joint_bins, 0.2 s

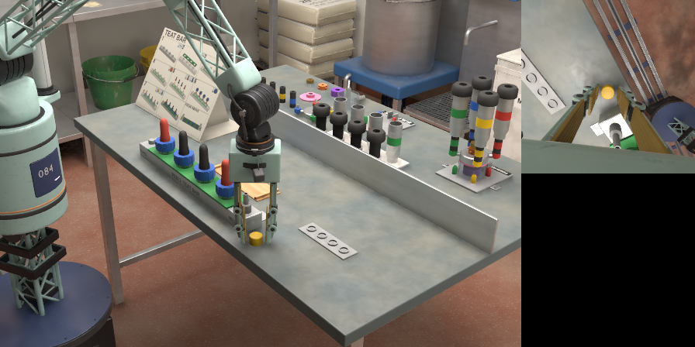R joints 8 51 91 0 39 60, 882 -114 29, -1 0 -100, -92 -38 0, 48. Torso joints 123. Base. Camera 1460 -1376 939, -36 80 -47, 91 41 0

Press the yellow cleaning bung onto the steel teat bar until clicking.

128 128 128 128 128 128 69 128 128 128 128
